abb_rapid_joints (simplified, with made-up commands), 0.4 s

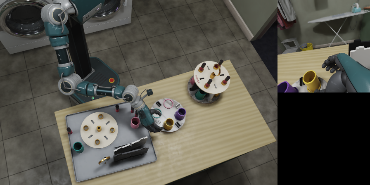R joints 38 27 -36 86 9 -55 99, 727 -127 923, 52 52 -68, 70 -71 0, 60, tips 14 9 125, 21 84 125, 4 84 126, -13 84 122, -28 86 109. Torso joints 719. Base. Camera 853 -566 2175, -23 35 -91, 75 66 7
MoveAbsJ [38.0,26.5,-36.3,85.5,9.2,-55.0,99.0], v10, fine, tool0;
g_MoveTo 60.0;
Set_thumb [14.5,9.1,124.5];
Set_index [21.4,84.0,125.5];
Set_middle [3.7,84.3,125.7];
Set_ring [-12.7,84.3,121.8];
Set_little [-27.7,86.2,109.4];
Set_torso [719.5];
Set_base [0.0,0.0,0.0];

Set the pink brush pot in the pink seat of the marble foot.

MoveAbsJ [29.0,44.7,-34.8,97.2,27.6,-43.7,90.3], v300, fine, tool0;
g_MoveTo 60.2;
Set_thumb [14.5,8.5,124.5];
Set_index [21.4,84.1,125.5];
Set_middle [3.7,84.0,125.7];
Set_ring [-12.6,84.4,121.8];
Set_little [-27.6,86.2,109.4];
Set_base [0.0,0.2,0.0];
